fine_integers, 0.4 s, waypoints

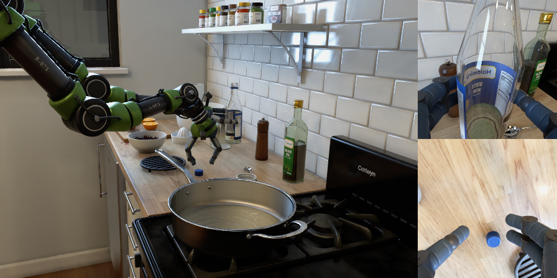R 674 11 81, -1 8 -100, -96 28 3, 47, tips 0 -32 145, 12 31 146, -12 32 146. L 848 141 189, 90 -40 -18, -41 -91 -5, 56, tips 0 36 145, 12 -36 146, -12 -37 146. Camera 243 -1172 485, 35 90 -25, 93 -35 1
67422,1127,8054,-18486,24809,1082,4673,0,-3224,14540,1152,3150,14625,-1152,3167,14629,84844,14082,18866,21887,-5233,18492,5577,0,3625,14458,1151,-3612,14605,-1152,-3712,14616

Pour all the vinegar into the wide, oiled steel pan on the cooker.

64634,-8465,13361,-14461,26418,2540,4719,0,-3232,14535,1152,3153,14629,-1152,3193,14623,80002,7495,22148,20601,-8192,18878,4106,0,477,13462,1151,-1023,13963,-1152,-1020,13968
